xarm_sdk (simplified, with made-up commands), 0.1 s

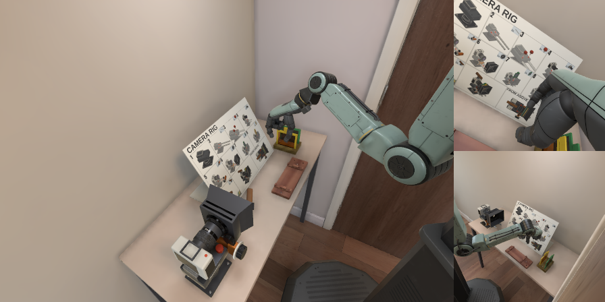R 464 246 172, -7 6 -100, 61 79 0, 27, tips 20 22 149, 20 85 150, 8 52 89, -13 49 80. Base. Camera -256 440 704, 78 3 -63, -4 -99 -10
arm.set_servo_cartesian([464.0, 245.7, 172.4, 179.9, -5.3, 142.5])
arm.set_gripper_position(202)
arm.move_thumb(19.9, 22.2, 148.6)
arm.move_index(19.9, 85.2, 149.7)
arm.move_middle(7.7, 52.0, 89.2)
arm.move_ring(-12.9, 48.6, 79.6)
base.move(0.0, 0.0, 0.0)

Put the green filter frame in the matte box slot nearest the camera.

arm.set_servo_cartesian([507.5, 216.8, 181.7, 180.0, -3.8, 142.5])
arm.set_gripper_position(112)
arm.move_thumb(20.3, 35.0, 146.6)
arm.move_index(21.0, 75.1, 147.6)
arm.move_middle(7.7, 52.1, 87.8)
arm.move_ring(-13.4, 48.6, 78.0)
